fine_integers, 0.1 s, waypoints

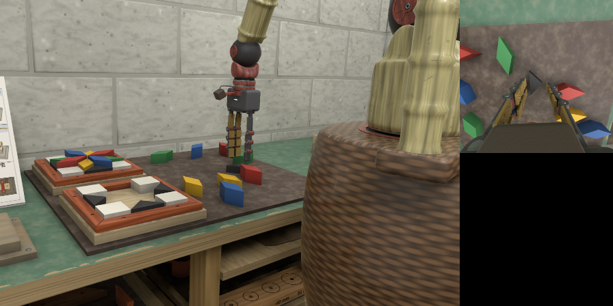R 561 -156 931, 0 0 -100, -98 18 0, 47. Base. Camera -138 673 1186, 65 -73 -23, -74 -67 5
56108,-15568,93078,20094,-24146,-55,4665,0,0,0

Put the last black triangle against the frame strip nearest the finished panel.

56136,-15591,92361,20124,-24127,-66,4665,19,37,0
